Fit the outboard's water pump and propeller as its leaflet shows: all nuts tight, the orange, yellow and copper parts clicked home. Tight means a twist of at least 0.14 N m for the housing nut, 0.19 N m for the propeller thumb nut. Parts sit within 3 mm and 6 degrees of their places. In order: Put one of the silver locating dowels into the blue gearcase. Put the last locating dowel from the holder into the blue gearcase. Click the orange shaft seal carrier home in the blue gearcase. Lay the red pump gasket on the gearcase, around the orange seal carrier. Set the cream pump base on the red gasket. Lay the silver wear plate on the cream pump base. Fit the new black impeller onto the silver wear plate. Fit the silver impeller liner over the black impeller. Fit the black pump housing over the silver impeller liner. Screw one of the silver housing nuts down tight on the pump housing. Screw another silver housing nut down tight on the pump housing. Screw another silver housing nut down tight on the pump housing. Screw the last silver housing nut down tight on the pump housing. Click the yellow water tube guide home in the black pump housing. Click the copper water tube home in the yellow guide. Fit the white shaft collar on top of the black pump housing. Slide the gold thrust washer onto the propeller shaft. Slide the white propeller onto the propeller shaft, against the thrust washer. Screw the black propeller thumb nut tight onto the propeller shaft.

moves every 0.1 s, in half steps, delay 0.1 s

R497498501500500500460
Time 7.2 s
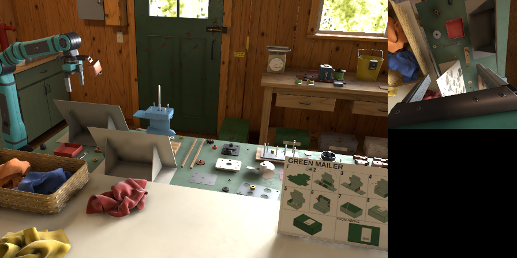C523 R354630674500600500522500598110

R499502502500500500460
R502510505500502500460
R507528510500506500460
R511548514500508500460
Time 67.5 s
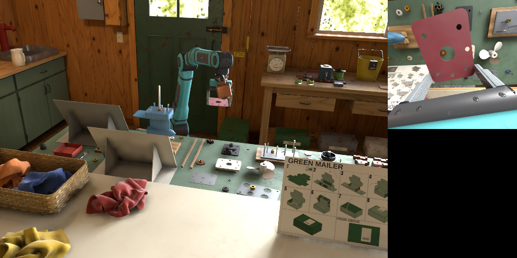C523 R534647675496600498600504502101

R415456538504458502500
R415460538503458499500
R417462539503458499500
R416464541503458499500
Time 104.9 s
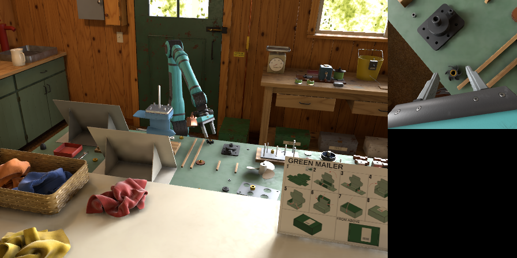C523 R534723734532590470432500427064

hold
R499506502
R501514503
R501524503
R502532501499498502500
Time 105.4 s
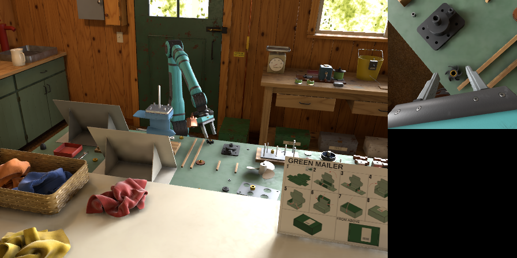C523 R534724734532590470432500427064

R502534501
R502530501
R501524503
R499518502
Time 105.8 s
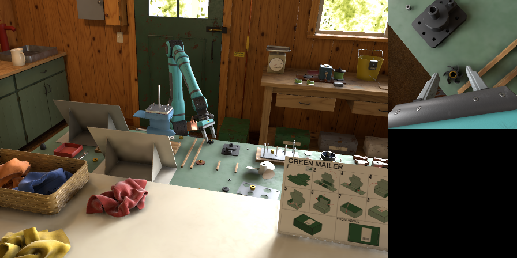C523 R534731734532590470433499426064

hold
hold
R499498502
R499498502500500500472
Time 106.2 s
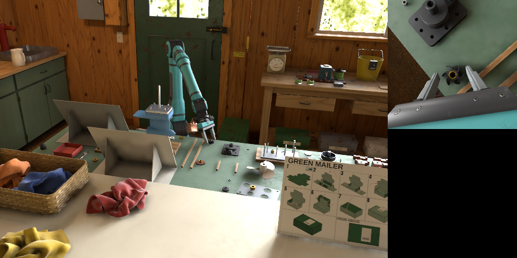C523 R534733734532590470433499426064

hold
hold
hold
hold
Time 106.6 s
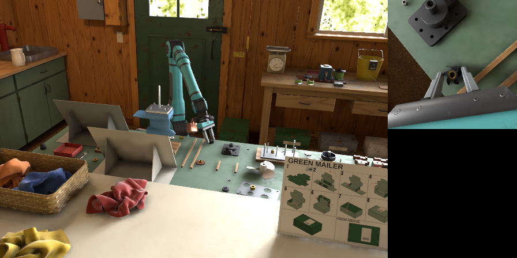C523 R534733734532590470433499426042

hold
R499488502
R497476501500500500490
R490454498501502498500
R479436493499502497500
